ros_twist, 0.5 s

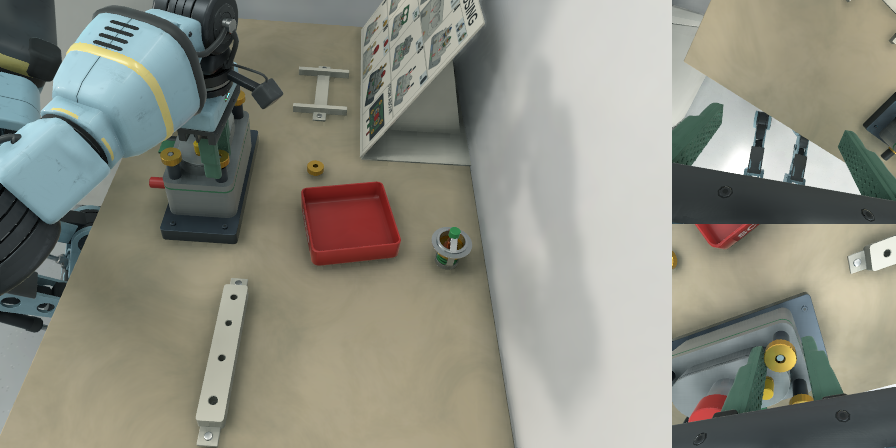R 407 -343 128, 1 0 -100, -48 -88 0, 34. L 471 82 234, 0 0 -100, 0 -100 0, 110. Base. Camera 338 -942 661, 26 61 -75, 94 -33 5

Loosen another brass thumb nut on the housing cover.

right_twist: {linear: {x: 0.000, y: 0.001, z: 0.000}, angular: {x: 0.02, y: 0.00, z: -1.98}}
right_gripper: {position: 0.034}
left_twist: {linear: {x: 0.000, y: 0.000, z: 0.000}, angular: {x: 0.00, y: 0.00, z: 0.00}}
left_gripper: {position: 0.110}
cmd_vel: {linear: {x: 0.000, y: 0.000}, angular: {z: 0.000}}
